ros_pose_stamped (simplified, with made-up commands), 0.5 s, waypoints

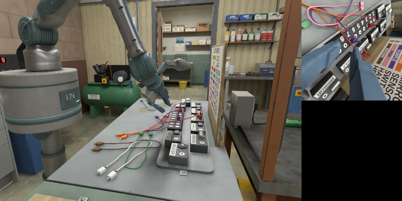R 628 14 1018, 23 67 -71, 58 49 65, 24. Base. Camera 735 -749 1237, -22 94 -25, 97 22 -2
pose: {position: {x: 0.6277, y: 0.0144, z: 1.0184}, orientation: {x: -0.332, y: -0.862, z: -0.383, w: 0.014}}
gripper: {position: 0.0245}
base: {forward: 0.0000, left: 0.0000, turn_left: 0.000}

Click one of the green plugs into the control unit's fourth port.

pose: {position: {x: 0.5753, y: -0.0345, z: 0.9378}, orientation: {x: -0.546, y: -0.725, z: -0.331, w: 0.257}}
gripper: {position: 0.0243}
base: {forward: 0.0002, left: 0.0000, turn_left: 0.000}
